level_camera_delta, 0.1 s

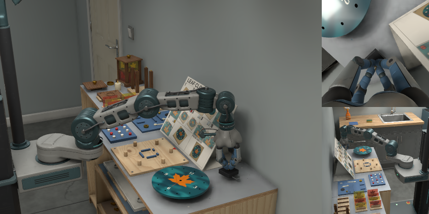R 265 821 1426, 10 99 -2, 78 -7 63, 2, tips 0 -10 157, 11 0 157, 0 11 157, -10 0 157. Base. Camera 871, 0 38 93, 100 0 0

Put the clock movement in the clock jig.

R490473501500501500498t500511494i483500490m500482489r517500490 B500500500
